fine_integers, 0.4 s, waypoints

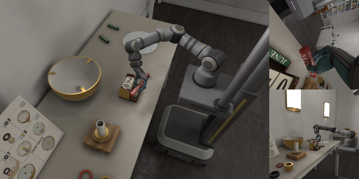R 402 279 911, 14 48 -87, -96 28 -1, 17, tips 13 24 105, 17 54 105, 3 54 105. Base. Camera 228 927 1759, 17 -59 -79, -94 -34 5
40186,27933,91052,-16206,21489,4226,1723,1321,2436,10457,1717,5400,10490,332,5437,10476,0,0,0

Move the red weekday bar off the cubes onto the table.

35061,31130,82564,-13535,22918,3626,231,1464,3809,10072,1764,4585,10270,313,5018,10364,13,0,-1
